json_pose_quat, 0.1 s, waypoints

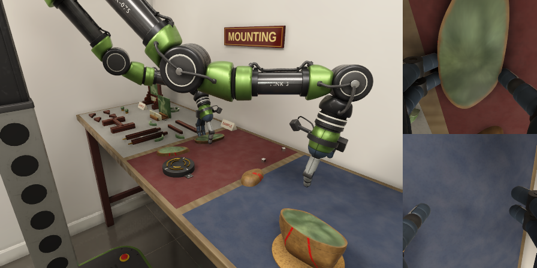R 491 -613 133, 39 27 -88, 89 14 44, 91, tips 0 -55 145, 12 54 147, -12 53 147. L 553 -49 16, 0 1 -100, -19 -98 -1, 62, tips 0 40 145, 12 -40 147, -12 -39 147. Base. Camera -94 -930 480, 53 76 -38, 81 -59 -4
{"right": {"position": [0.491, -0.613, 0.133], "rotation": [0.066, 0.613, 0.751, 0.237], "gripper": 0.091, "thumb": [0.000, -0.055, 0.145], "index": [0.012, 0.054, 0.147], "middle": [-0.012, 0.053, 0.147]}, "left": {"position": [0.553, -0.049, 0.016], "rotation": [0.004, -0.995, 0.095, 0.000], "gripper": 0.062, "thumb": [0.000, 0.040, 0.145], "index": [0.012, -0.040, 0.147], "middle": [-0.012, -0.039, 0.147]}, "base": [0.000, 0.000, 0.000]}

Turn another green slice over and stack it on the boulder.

{"right": {"position": [0.490, -0.598, 0.133], "rotation": [0.063, 0.615, 0.751, 0.233], "gripper": 0.092, "thumb": [0.000, -0.056, 0.145], "index": [0.012, 0.055, 0.147]}, "left": {"position": [0.552, -0.049, 0.023], "rotation": [0.003, -0.996, 0.091, -0.001], "gripper": 0.046, "thumb": [0.000, 0.015, 0.139], "index": [0.012, -0.020, 0.144], "middle": [-0.012, -0.020, 0.144]}}
